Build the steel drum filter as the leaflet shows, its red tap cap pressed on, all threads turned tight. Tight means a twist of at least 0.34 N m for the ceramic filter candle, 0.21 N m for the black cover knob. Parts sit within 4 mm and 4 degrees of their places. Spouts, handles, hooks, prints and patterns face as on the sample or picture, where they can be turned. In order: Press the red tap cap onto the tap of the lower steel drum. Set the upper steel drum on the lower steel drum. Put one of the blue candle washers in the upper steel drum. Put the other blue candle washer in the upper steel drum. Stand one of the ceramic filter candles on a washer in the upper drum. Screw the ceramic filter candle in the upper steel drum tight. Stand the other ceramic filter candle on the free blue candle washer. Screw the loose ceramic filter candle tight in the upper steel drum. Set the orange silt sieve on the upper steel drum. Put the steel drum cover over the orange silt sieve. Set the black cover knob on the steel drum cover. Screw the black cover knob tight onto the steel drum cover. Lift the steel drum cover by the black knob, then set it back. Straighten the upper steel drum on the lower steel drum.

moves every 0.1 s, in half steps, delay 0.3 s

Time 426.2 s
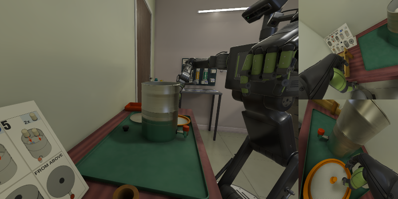C514 R540565461497600499421497438032t515523624i523570625m506570625r490540566l479539560e590489543 L560511318501600500599499511040t515491624i514415626m506457574r490460566l479461560e648484285

hold
hold
hold
hold
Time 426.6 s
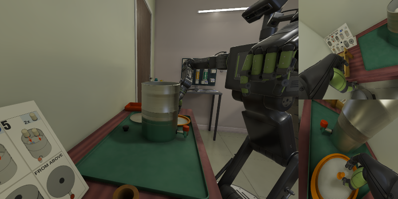C514 R542573462499600501419500441032t515523624i523570625m506570625r490540566l479539560e585491541 L560511318501600500599499511040t515491624i514415626m506457574r490460566l479461560e648484285

hold
R500498502 L502498502
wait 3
R502506500
R502516500
R502524500
